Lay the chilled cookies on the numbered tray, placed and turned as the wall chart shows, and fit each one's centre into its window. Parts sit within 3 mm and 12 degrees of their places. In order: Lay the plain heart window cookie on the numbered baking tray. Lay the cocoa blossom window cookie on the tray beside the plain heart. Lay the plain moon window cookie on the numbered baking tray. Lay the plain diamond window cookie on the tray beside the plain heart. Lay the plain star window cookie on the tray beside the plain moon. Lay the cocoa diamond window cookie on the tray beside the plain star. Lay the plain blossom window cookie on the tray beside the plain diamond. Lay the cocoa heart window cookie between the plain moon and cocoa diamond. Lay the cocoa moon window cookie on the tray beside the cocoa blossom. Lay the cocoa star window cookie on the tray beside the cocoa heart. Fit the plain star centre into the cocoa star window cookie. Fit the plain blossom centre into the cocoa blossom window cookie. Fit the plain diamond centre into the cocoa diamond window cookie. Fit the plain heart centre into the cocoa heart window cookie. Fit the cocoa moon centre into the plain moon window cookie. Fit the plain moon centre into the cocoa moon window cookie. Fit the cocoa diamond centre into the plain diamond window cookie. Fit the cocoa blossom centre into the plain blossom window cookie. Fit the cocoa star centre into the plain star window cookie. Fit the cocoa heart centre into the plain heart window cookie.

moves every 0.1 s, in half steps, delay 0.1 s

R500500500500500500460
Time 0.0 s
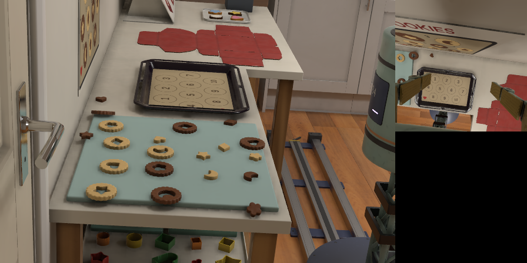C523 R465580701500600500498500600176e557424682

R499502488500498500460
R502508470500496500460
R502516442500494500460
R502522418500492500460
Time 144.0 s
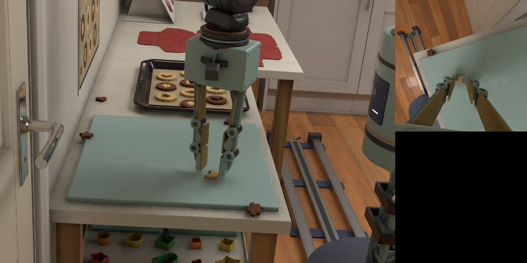C523 R517636542500600501409500541037e561449580

R498514500
R500516500
R500512500
R500508500
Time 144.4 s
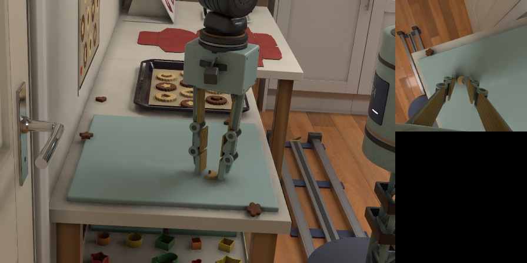C523 R517638542500600500409500541037e560451579

hold
hold
R502498500500500500485
hold
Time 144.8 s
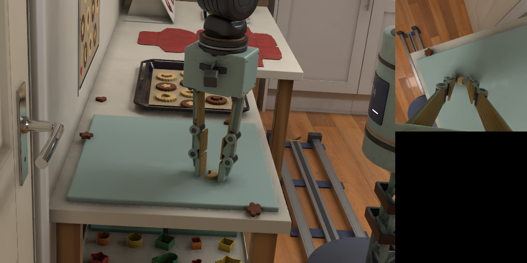C523 R517639542500600500409500541037e560451579

R500500500
hold
hold
hold
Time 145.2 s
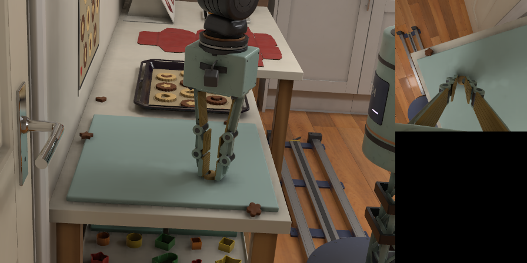C523 R517639542500600500409500541023e560451579

R500492500
R500480502
R501468518500506500500
R503466538500514500500
R503472568500522500500
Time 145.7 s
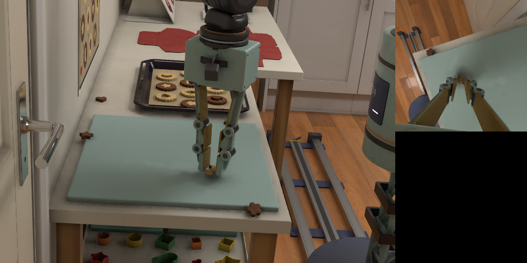C523 R517635545500600500410500543023e562446583

R506482594500528500500
R505492608500530500500
R507498610500530500500
R505500610502530498500
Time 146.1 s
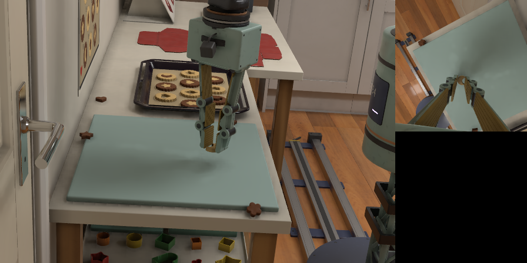C523 R518631564499600499420500560023e559439596

R508500612504530498500
R505500610504530498500
R507500610504530500500
R505500610504530500500
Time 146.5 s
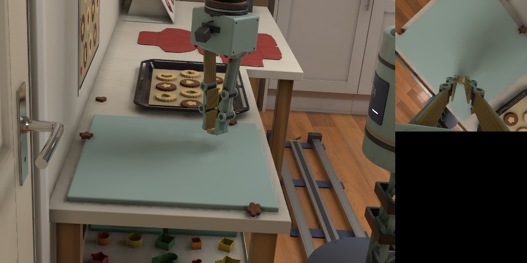C523 R519631587500600498435501576023e555436610

R507500610504530498500
R505500610504530498500
R505500610504530500500
R507500610504530500500
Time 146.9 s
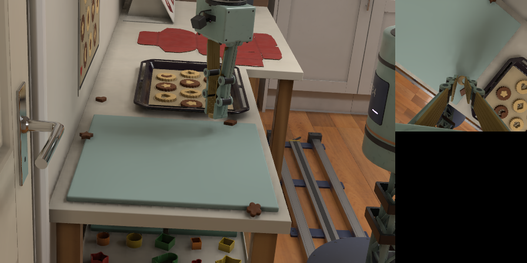C523 R521631613499600499456501590023e551433625

R507502610504528498500
R505500610504528498500
R505500610504530500500
R505502610504530500500
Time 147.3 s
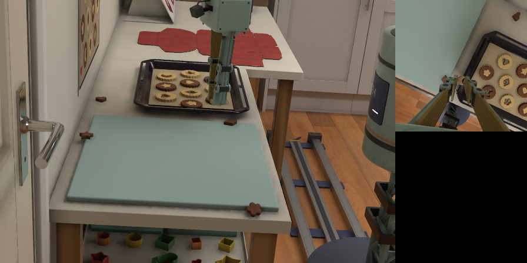C523 R522631636500600499476501597023e548432642

R507504606502528500500
R504510592502526498500
R505516574504522498500
R501526546504514500500
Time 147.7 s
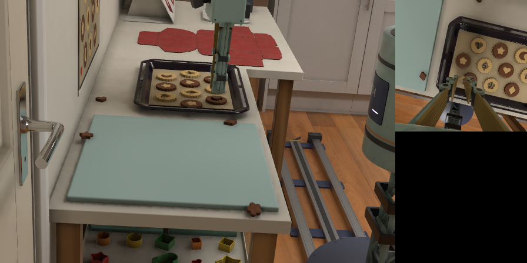C523 R523632653500600498494502600023e546433657

R502526524504506500500
R500516506
hold
hold
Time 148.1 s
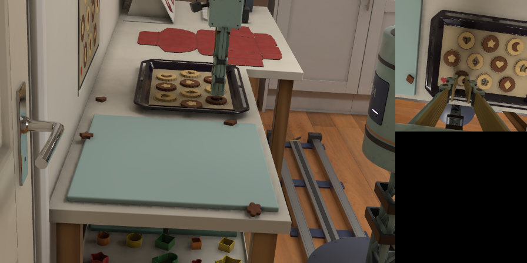C523 R523637658500600500498500600023e542436659

hold
R500508502
R500516502
R500516500
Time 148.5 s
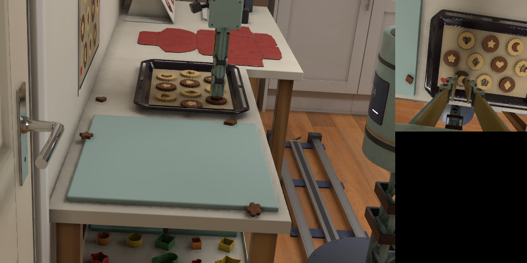C523 R523638658500600500498500600023e541437659

R500510500
R500506500
R498508500
hold
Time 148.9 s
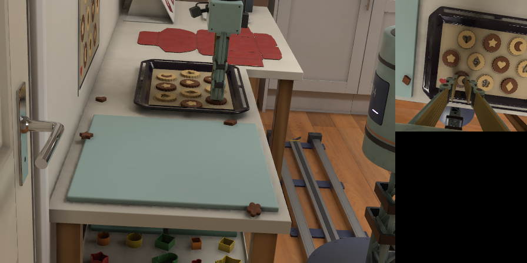C523 R523640658500600500498500600023e539439658

hold
hold
hold
R500502500500500500508
hold
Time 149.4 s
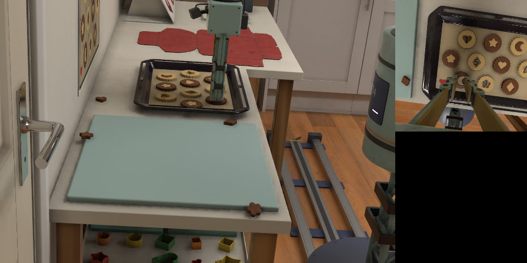C523 R523640658500600500498500600023e539439658

hold
hold
R500500500
R500494500
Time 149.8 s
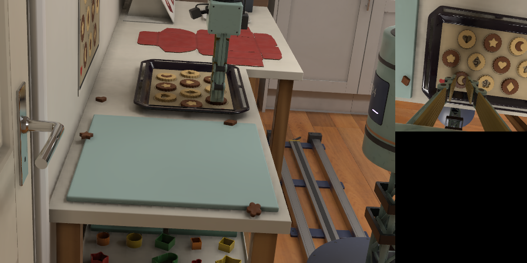C523 R523640658500600500498500600032e539439658

R502488498
R503474486500504500500
R504462470500510500500
R508464439500514500500
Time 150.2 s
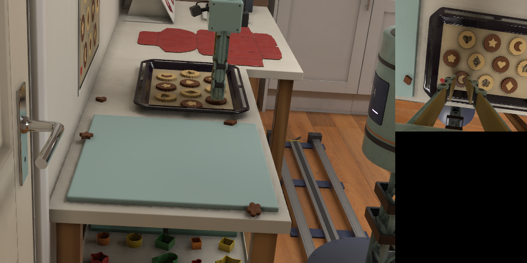C523 R523637656500600500500500600032e544434656

R512478413500516500500
R515490397500518500500
R517496395500518498500
R517500395498518498500
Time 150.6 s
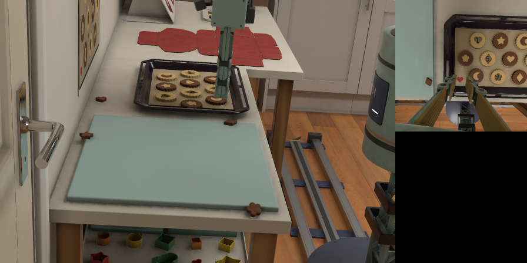C523 R526632638499600501513499599032e549432639

R515504397498518500500
R514508411496516500500
R511512427496512498500
R509518455496510498500
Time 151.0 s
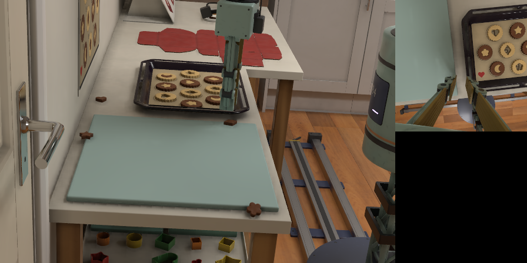C523 R529633619500600501523499597032e552433624

R504520476
R499514492496502500500
hold
hold
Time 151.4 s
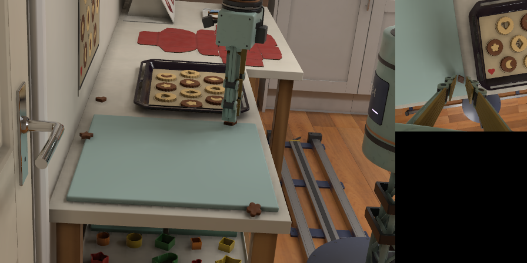C523 R530636614500600500527500596032e550435622

hold
R500508500500500500500
R502514500
R500516500
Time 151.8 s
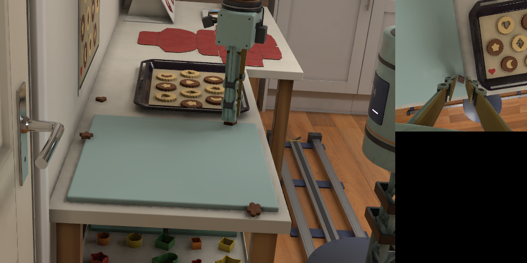C523 R530637614500600500527500596032e549437621

R500512500
hold
R500504500
hold
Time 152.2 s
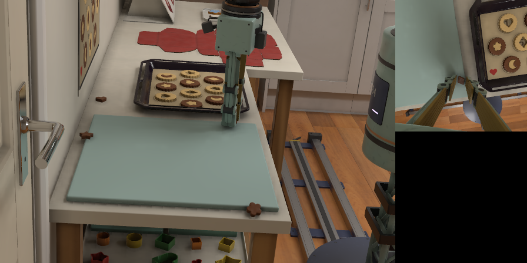C523 R530639614500600500527500596032e548438621

R500502500500500500486
hold
hold
hold
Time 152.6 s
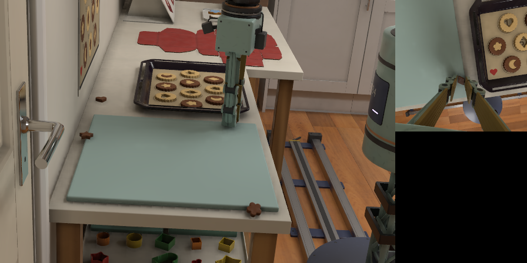C523 R530639614500600500527500596020e547438621

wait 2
R500490500
R498478502
R493468517500504500500
R484466537500508500500
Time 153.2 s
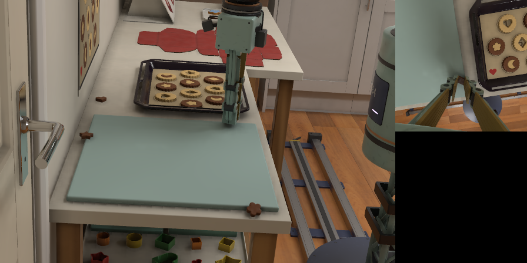C523 R530636614500600500528500596020e550435623

R472474566500512500500
R462484587500516500500
R455496599500518498500
R455500603502518500500
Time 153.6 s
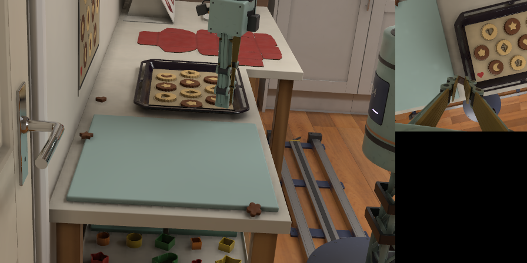C523 R523632629500600499537501593020e549432638

R457500603502516500500
R457500603502516500500
R457502603504518502500
R459504599504518502500
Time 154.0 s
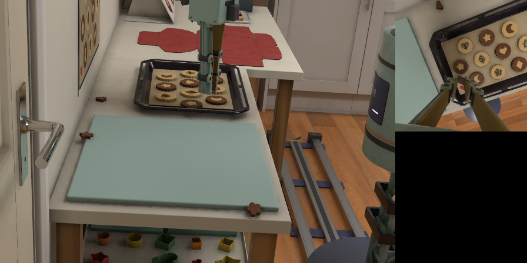C523 R514632650501600498548501588020e545433656

R464510587504514502500
R469516572504512502500
R481524545504508502500
R491524521
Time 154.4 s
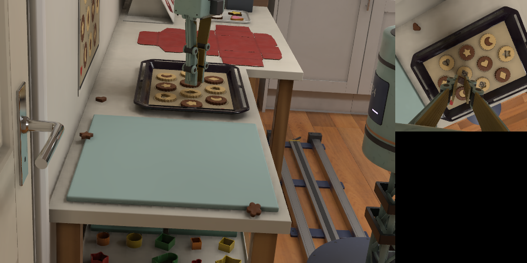C523 R507634667501600498557501582020e541437667

R498518506504502502500
hold
hold
hold
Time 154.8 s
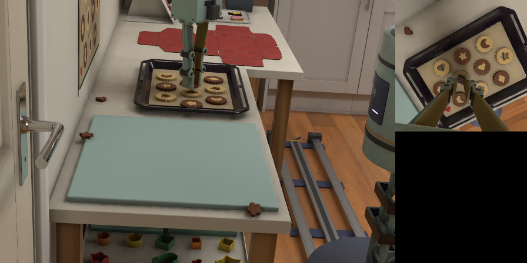C523 R506637668500600499558501582020e539439667

R500508500502500500500
R500516500
R500518500
R500510500
